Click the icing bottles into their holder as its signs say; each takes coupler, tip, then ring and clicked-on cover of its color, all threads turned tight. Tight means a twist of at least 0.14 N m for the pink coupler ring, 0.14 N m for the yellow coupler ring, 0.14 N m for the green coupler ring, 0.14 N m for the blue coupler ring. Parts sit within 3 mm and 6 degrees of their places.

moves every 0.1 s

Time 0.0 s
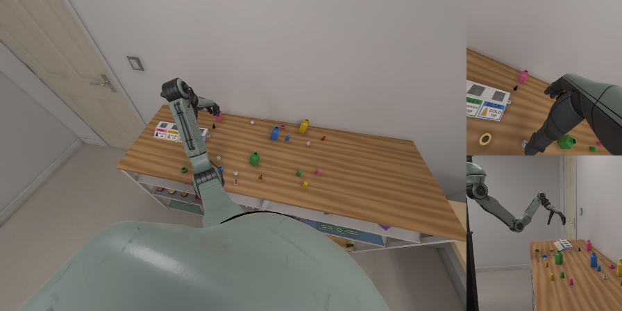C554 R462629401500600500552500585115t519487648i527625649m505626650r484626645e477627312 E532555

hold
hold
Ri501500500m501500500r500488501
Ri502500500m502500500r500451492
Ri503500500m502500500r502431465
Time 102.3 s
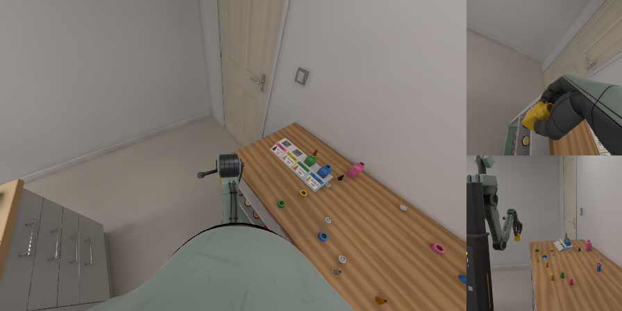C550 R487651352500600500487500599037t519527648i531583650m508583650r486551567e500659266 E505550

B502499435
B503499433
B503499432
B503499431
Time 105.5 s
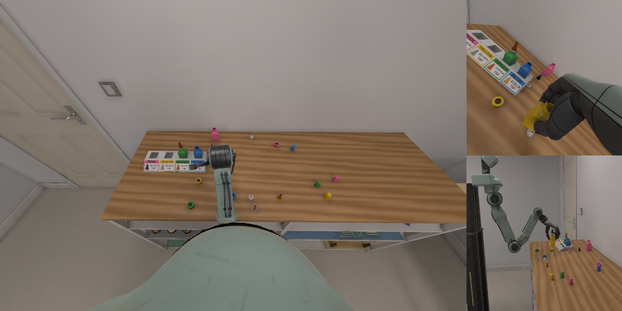C550 R480646358500600500488500599037t519527648i531583650m508583650r486551567e496656276 E505550

R467480525500502500500
R464479527500502500500
R462479527501502500500
R461479526501502501500
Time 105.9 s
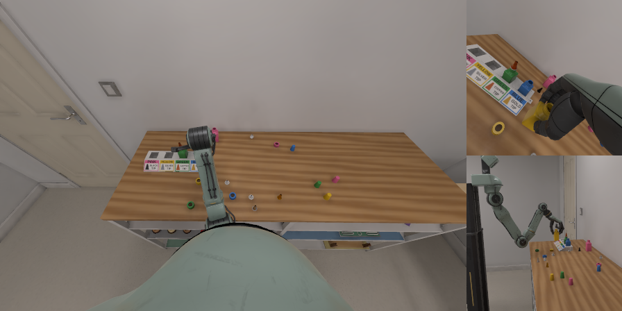C550 R464637369500600500491500600037t519527648i531583650m508583650r486551567e486648291 E505550

R460480526501502501500
R460481525501502500500
R459482524501502500500
R458484524
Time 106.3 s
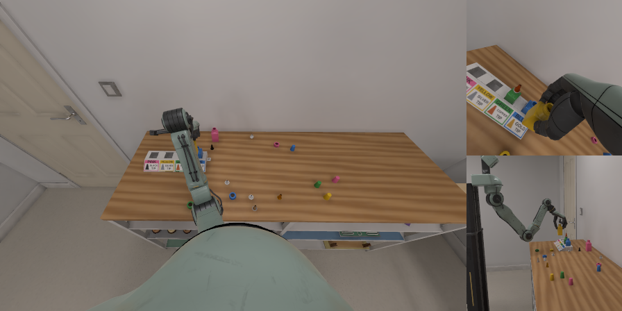C550 R446629380500600500495500600037t519527648i531583650m508583650r486551567e474638302 E505550

R457487524500502501500
R457491523
R457496522501502500500i499485496
R456502521
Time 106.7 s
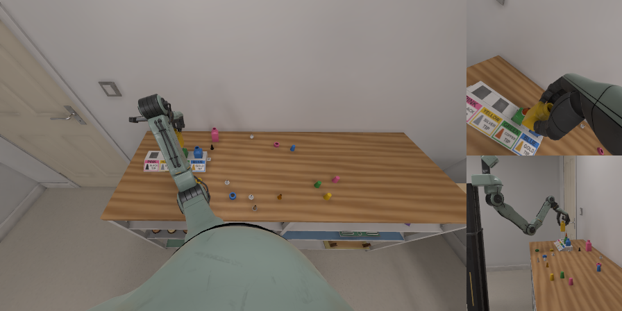C550 R429625389500600499497501600037t519527648i531583650m508583650r486551567e463628308 E505550

R458509519501502501500
R463517517
R470526514501501501500
R476532510
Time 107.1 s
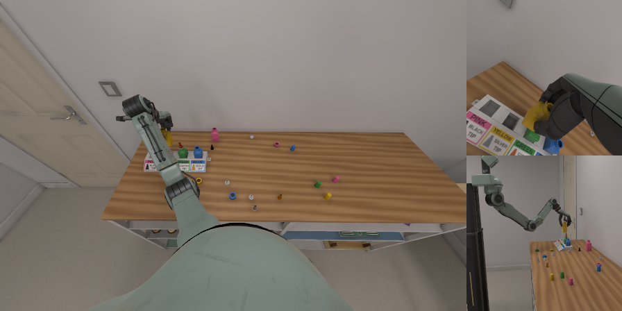C550 R409632397500600499500501600037t519527648i531583650m508583650r486551567e455622309 E505550

R484536506502501501500
R491537503
R497536501
R501530501
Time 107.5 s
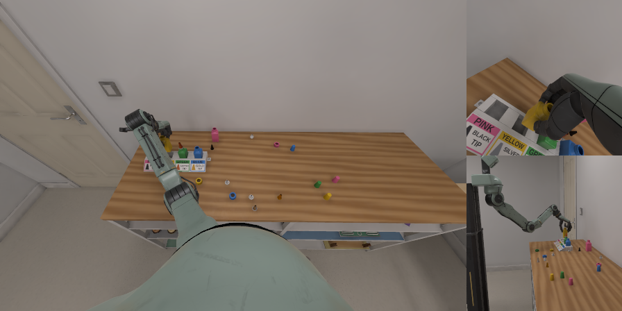C550 R404647399500600500501500600037t519527648i531583650m508583650r486551567e455625306 E505550

R502522500500500500500
R501512500
hold
R501501500
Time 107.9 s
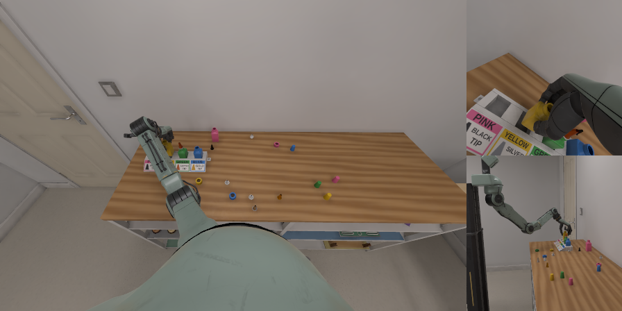C550 R404654399500600500501500600037t519526649i531583650m508583650r486551567e456627304 E505550

hold
hold
hold
R500499499
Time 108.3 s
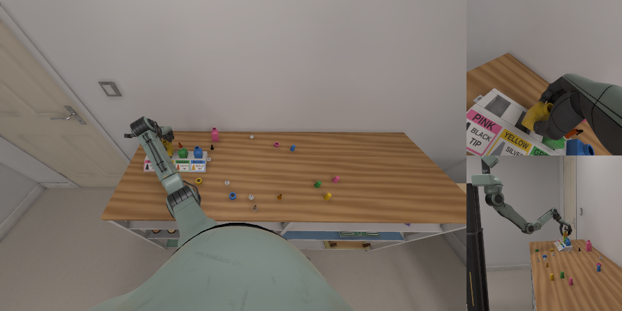C550 R404654400500600500501500600038t519526649i531583650m508583650r486551567e456627304 E505550

Rt504532491i498483495m499484494
R499499499t504536489i497481494m499482493
R498499498t504537488
R498499498i498480494
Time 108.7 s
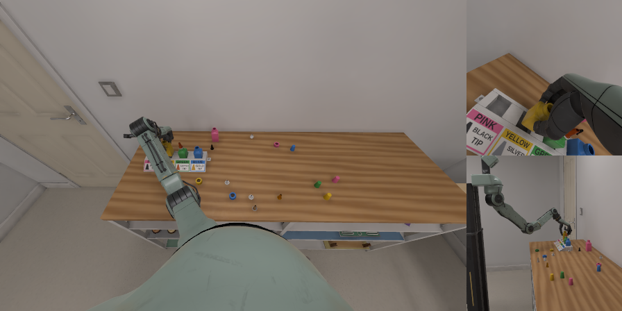C550 R404654399500600500501500600037t519526649i531583650m508583650r486551567e456627304 E505550

R498500498m499482493
R498501497500499500500
R498503497
R499505499
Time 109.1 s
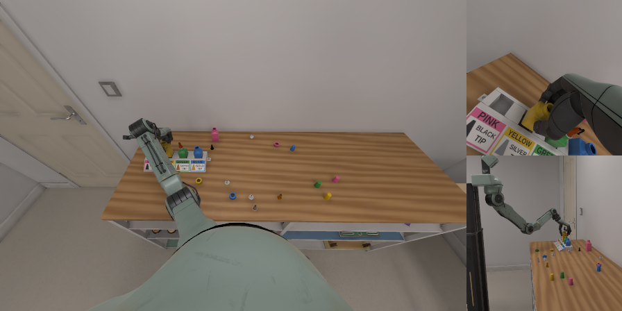C550 R403655398500600500500500600037t519526649i532583650m508583650r486551567e456628303 E505550

R500508500
R500510500500502500500
R500512500500504500500
R500512500500507500500
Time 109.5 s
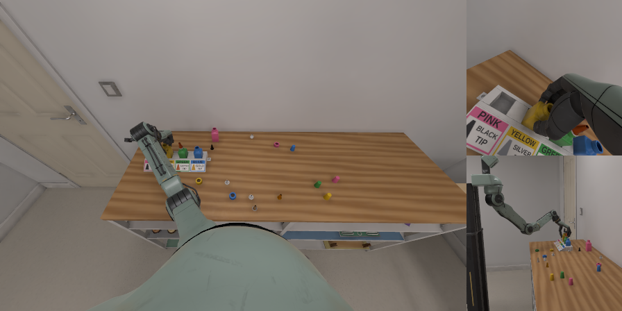C550 R403661398500600500504500600037t519526649i532583650m508583650r486551567e456629303 E505550

R501512500500510500500
R501511500500510500500
R502512500500507500500t507538488i497482494
R502512500500504499500
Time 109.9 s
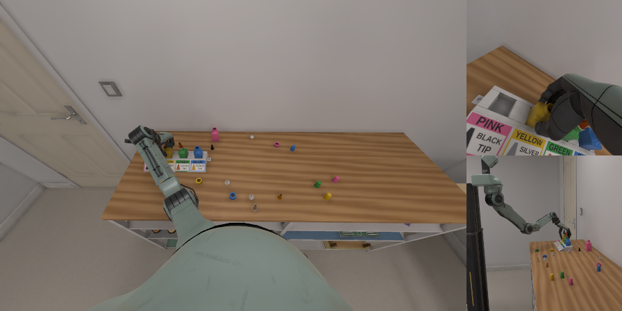C550 R402665398499600500515500599037t515526648i532581649m509583650r486551567e455628302 E505550

R503511500500503499500t510538488
R503513499
R503517500
R503520500t508538488i497484495
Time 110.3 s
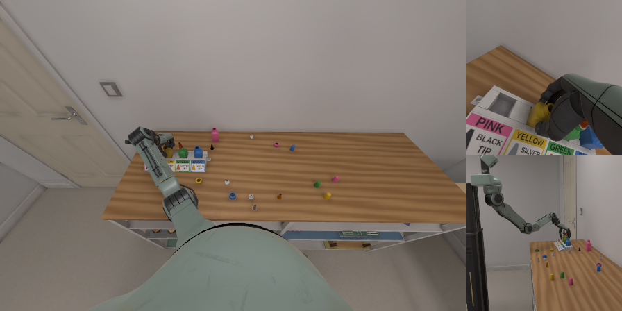C550 R402665399499600501516499599037t515526648i532581649m509583650r486551567e454628303 E505550

R503524500499502499500
R504527499499503499500
R504530499
hold
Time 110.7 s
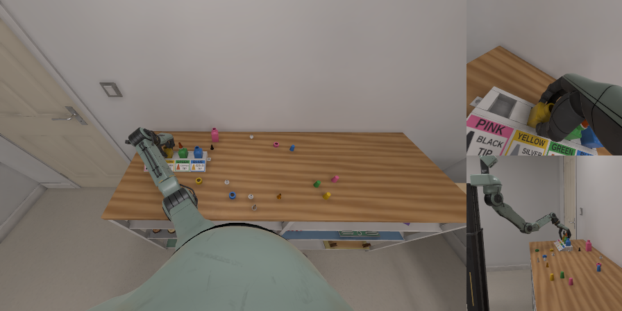C550 R401666400499600502518498598037t513525648i531580649m508583649r486551567e453628304 E505550

hold
R504527499
R504525499498500499500
R504519499498498499500
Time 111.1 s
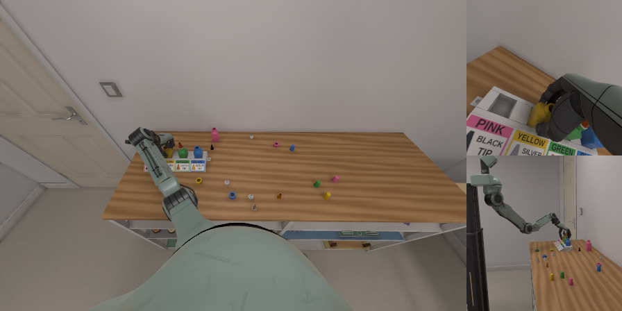C550 R401666400499600502517499599037t514525648i531580649m508583649r486551567e453628304 E505550

R504513499498497499500
R504508499498497499500
R504503499499497499500
R504500499
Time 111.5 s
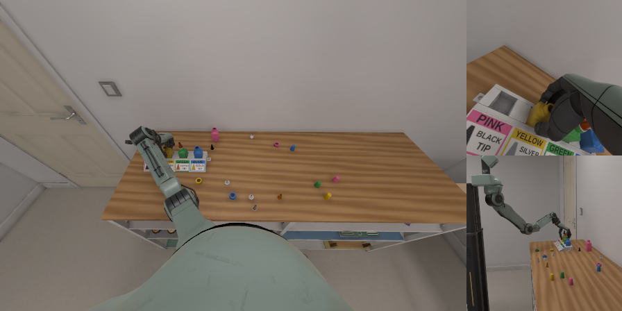C550 R402665398500600500511500599037t516525648i531581649m508583649r486551567e455629302 E505550

R504499499500499500500
hold
R503499500
hold
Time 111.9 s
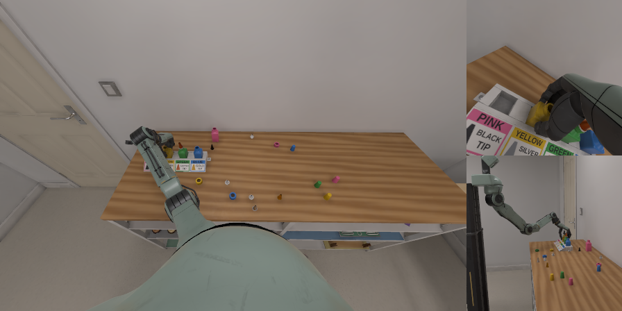C550 R402665398499600500510500599038t517525648i531582649m508583649r486551567e456629302 E505550

Rt505538488i498482495
Rt503529492i498487496m499486495
Rt501510498i499496499m500495499
R503498500t500499500i499500500m500501500
Ri500501500
hold
Rt499500500i500501500m500501500
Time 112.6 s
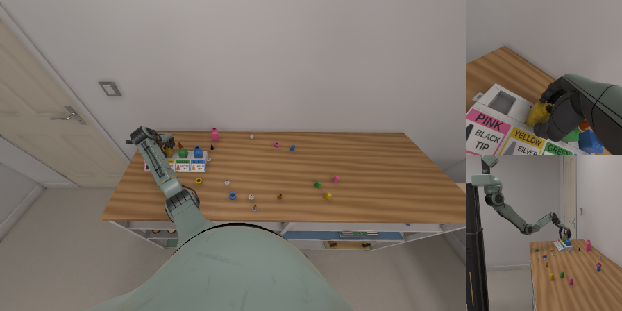C550 R403665398499600500511500599042t517523649i531583649m508585650r486551567e456629302 E505550

Rt500498500i500503500m500503500
Rt501495500i500507500m500507500r500499504
Rt502493500i500510500m500509500r500499506
R500495499t502492500i500511500m500510500r500499506
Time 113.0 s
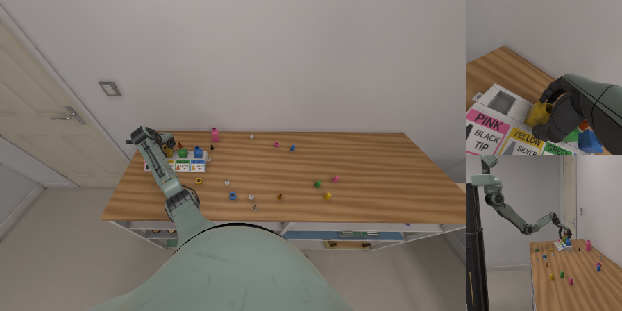C550 R403664398500600500511500599057t518517649i531592650m508593650r486550572e456629302 E505550

R500489499t501492500i500511500m500510500r500499506
R501482500t501493500i500509500m500509500r500499506
R502477501r500499505
R505474504
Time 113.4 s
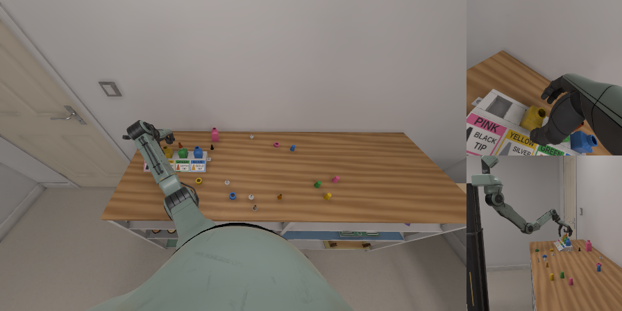C550 R403656398499600500511500599075t520509649i531603650m508603650r487549579e455627303 E505550

R510474507500499499500
R517476510
R523477514500499500500
R529481519499498500500
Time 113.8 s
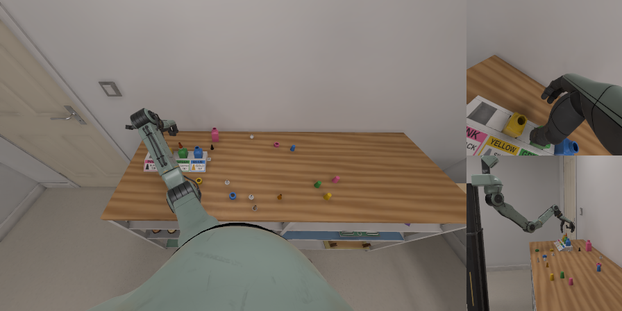C550 R412645404500600500509500600075t520509649i531603650m508604650r487549580e457624308 E505550

R534484522499497500500
R539488525500497500500
R542493526500498500500
R543499526500498500500
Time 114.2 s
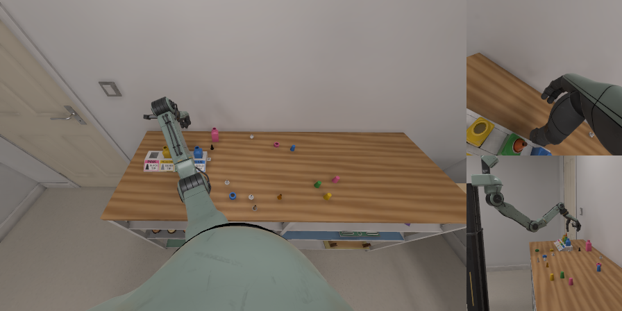C550 R427641414500600500506500600075t520509649i531603650m508604650r487549580e465622315 E505550

R543503527501497500500
R543506527501497500500
R543508527500498500500
R542510527500498500500
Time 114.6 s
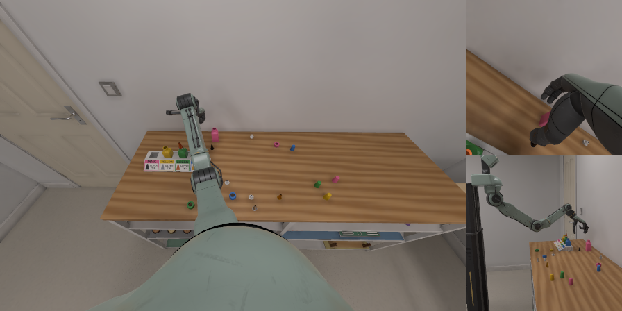C550 R448644428500600499501501600075t520509649i531603650m508604650r487549580e475620321 E505550

R541511526501497500500
R538512523
R533512521501498500500
R526512517
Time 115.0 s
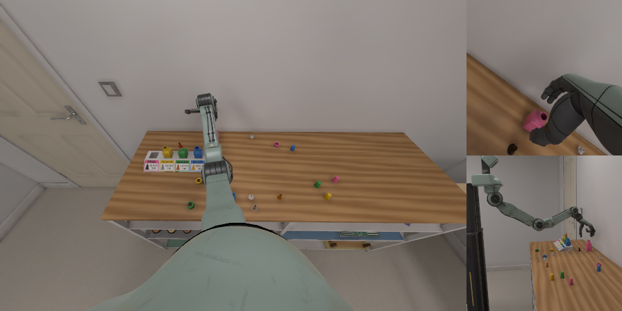C550 R463649438500600500497500600075t520509649i531603650m508604650r487549580e484616326 E505550

R521511513501499500500
R514509509
R508506505
R504503502500500500500
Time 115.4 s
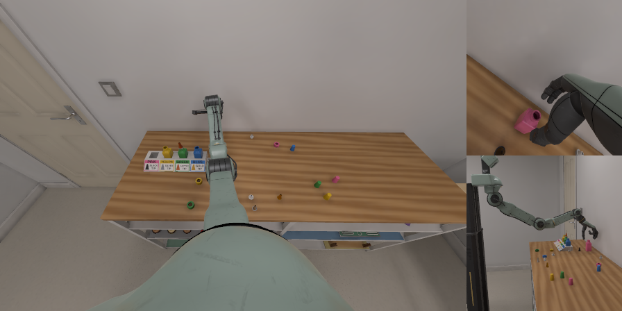C550 R469653441500600500496500600075t520509649i531603650m508604650r487549580e488614328 E505550

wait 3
R500500500
hold
hold
R500503500t500502500i500498500m500499500
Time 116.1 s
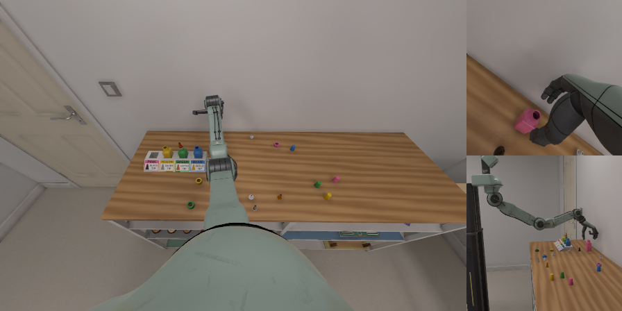C550 R469653442500600500496500600075t520509649i531603650m508604650r487549580e488614329 E505550

R499508500500499500500t500506500i500494500m500495500
R498515500500498500500t500509500i500491500m500492500
R497521500t500510500i500490500m500490500
R498524500500499500500t500511500i500490500m500490500
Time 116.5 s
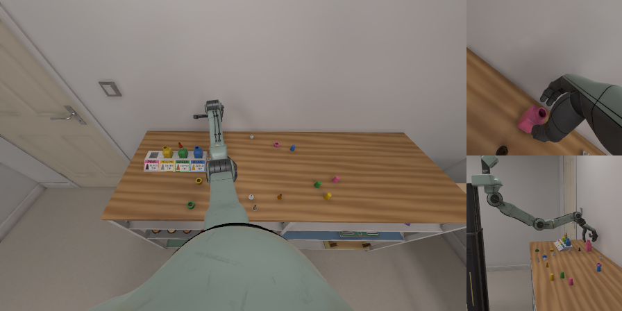C550 R468660442500600500494500600055t520519649i531592650m508594650r487549580e488615328 E505550

R499523500t500510500i500489500m500490500
R500516500t500509500i500489500m500489500
R500510500t500496500i500489500m500489500
Rt500499500i499500500m500497500
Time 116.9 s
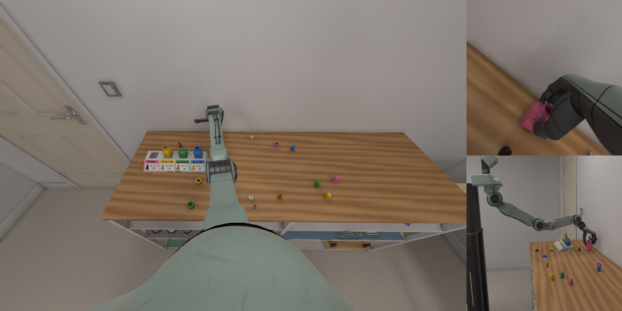C550 R468666442500600500494500600041t519521649i531581650m508582650r487549580e488616328 E505550

Rt501512498i499498499m500499499r500500499
R500503499t502526494i499495498m499496497r500500496
Rt503531492i499489497m499491496
Rt502527493i499487497m499489496r500500496
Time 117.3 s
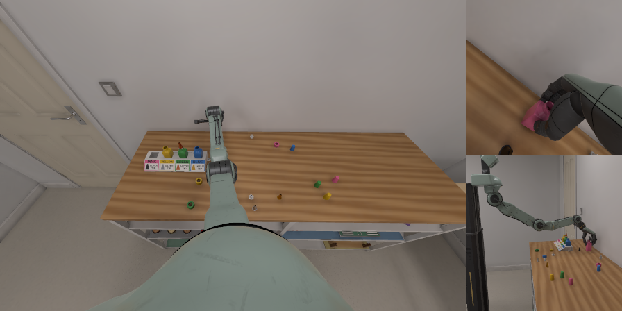C550 R468667442500600500494500600037t520527648i531584650m508584649r487549576e488616327 E505550

Rt502527493i498485496m500486495r500500497
Rm500487496r500500497
Rr500501497
hold
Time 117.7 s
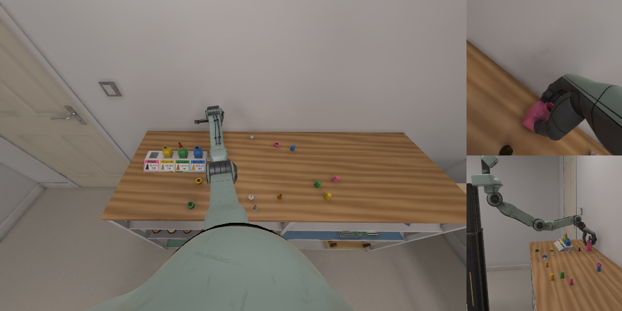C550 R468667442500600500494500600037t519527648i530583649m509583649r487549572e488616327 E505550

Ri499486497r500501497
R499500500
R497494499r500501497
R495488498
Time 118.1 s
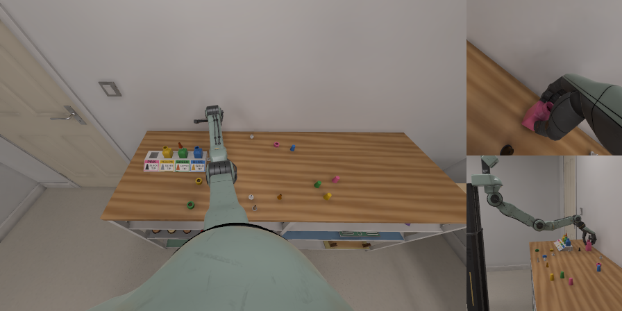C550 R468666441500600500494500600037t519527648i531583650m509583649r486550569e488616327 E505550

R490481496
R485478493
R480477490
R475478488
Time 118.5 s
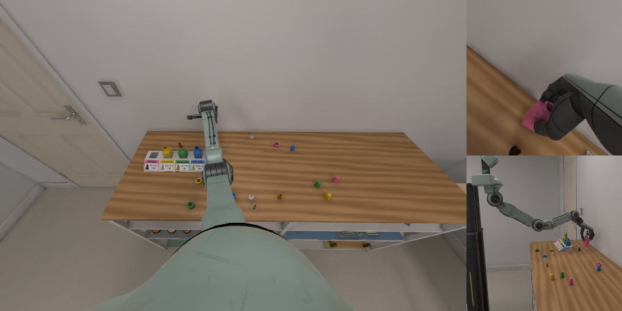C550 R460656438500600500494500600037t519527648i531583650m509583649r486551568e485617326 E505550

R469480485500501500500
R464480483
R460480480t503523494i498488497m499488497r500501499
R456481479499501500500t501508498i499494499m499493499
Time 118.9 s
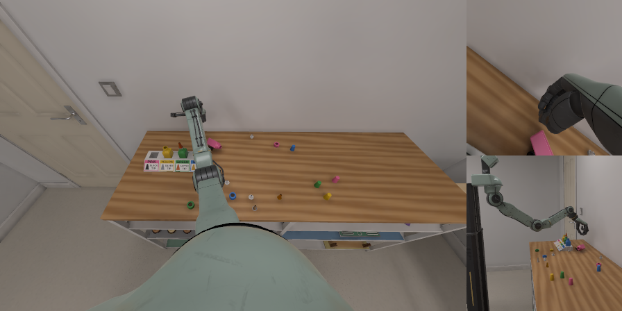C550 R444647429500600501495499600000t522554642i529568647m508569646r486552567e477619323 E505550

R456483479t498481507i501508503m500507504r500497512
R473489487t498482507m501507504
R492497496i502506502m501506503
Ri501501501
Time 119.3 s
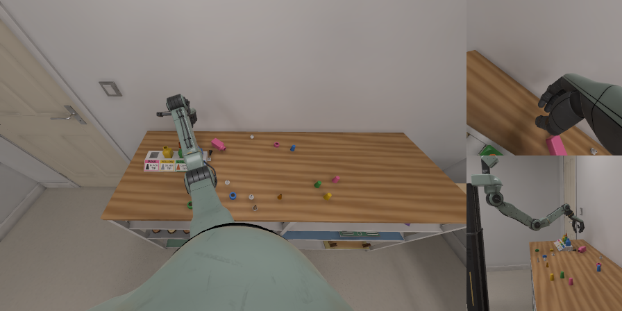C550 R434644425500600500496500600019t520537649i531576650m508575649r487548579e470618321 E505550

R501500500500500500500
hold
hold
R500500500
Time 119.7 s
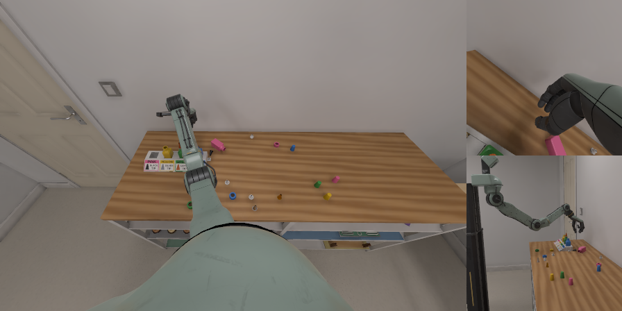C550 R434643424500600500496500600020t520536649i531576650m508575650r486548579e470618321 E505550

Rm500501500
R503501501500501501500t500496500i500504500m500504500
R505503500500502502500t500493500i500507500m500507500
R509505499500504504500t500490500i500510500m500510500
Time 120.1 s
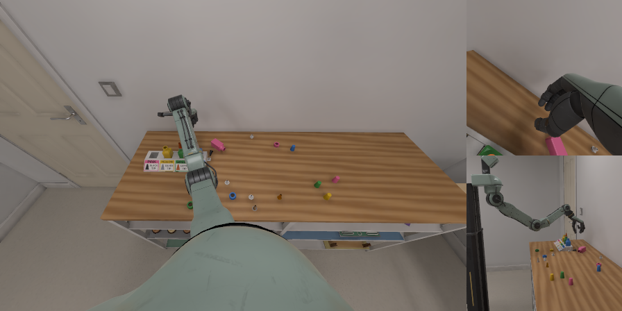C550 R435644424498600500498500600031t520531649i531581650m508581650r486548579e471619320 E505550

R514507498500506507500t500489500i500511500m500511500
R520510497500508509500t500489500i500511500m500511500
R526512497501511511500t500489500i500511500m500510500
R529513497502512513500t500491500i500508500m500508500
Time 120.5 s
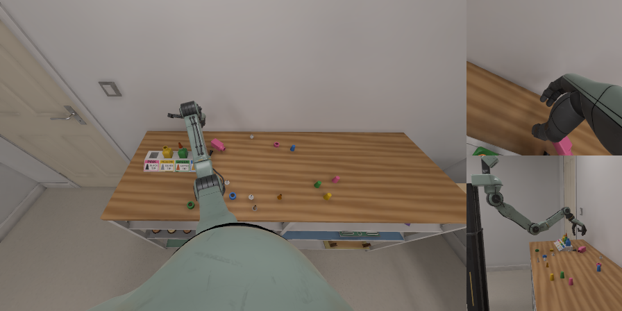C550 R444649424483599503512500599059t520517649i531595650m508595650r486548579e477626317 E505550

R529513496502512514500
R529514495502513514500
R530515496503513513500
R530515496504513513500
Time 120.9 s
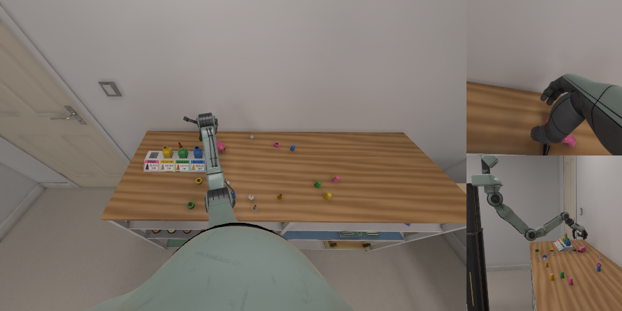C550 R457655422464593512532500595065t520514649i531598650m508598650r486548579e487636309 E505550

R529515495505513513500
R529515495506513512500
R528515495506513512500
R528515495506513512500
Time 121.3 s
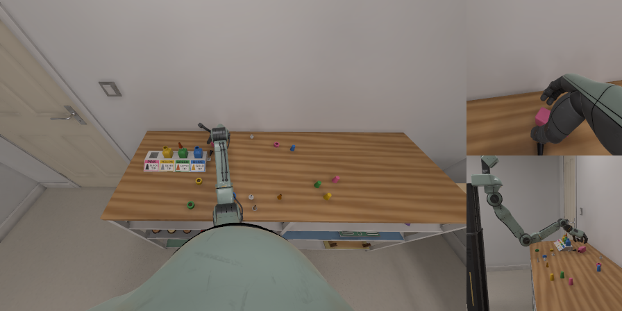C550 R469661421451583528550500587065t520514649i531598650m508598650r486548579e494645298 E505550

R527515495507512511500
R523513495507511509500
R518511496505509507500
R512508498504506505500
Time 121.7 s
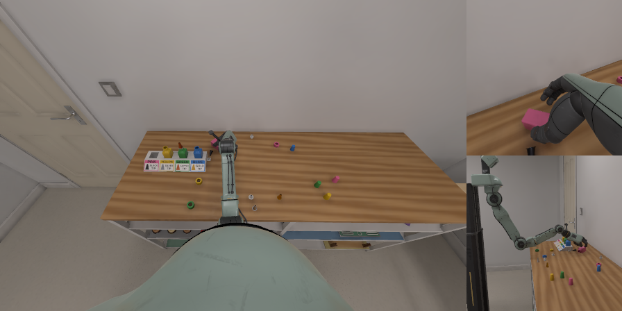C550 R478666420446572543562501578065t520514649i531598650m508598650r486548579e498651288 E505550

R508506499503504503500
R504503499
hold
R500500500
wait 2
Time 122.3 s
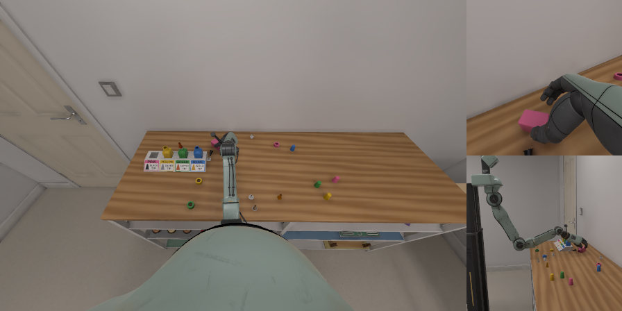C550 R480667420446571545564500577065t520514649i531598650m508598650r486548579e499652286 E505550

R500503500
R500507500
R499512499
R499516499
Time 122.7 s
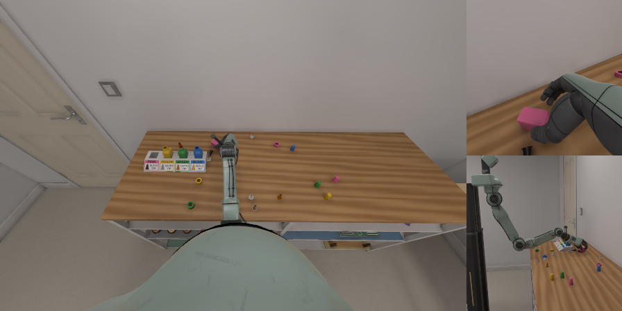C550 R479671420446571545564500577065t520514649i531598650m508598650r486548579e499653285 E505550

R499519500
R500518500
R500513500
R500507500
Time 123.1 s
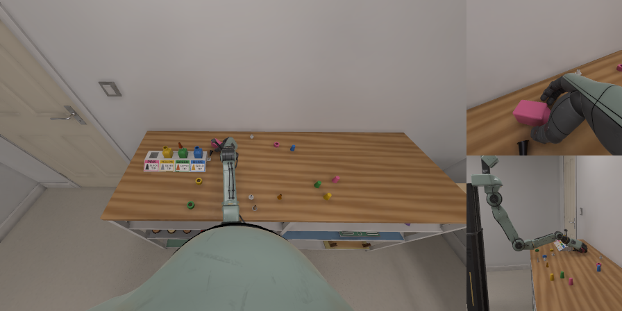C550 R479677420446571545564500577065t520514649i531598650m508598650r486548579e499653284 E505550

R500504499500501500500
hold
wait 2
Rt500503500i500498500m500498500
Rt500507500i500495500m500495500
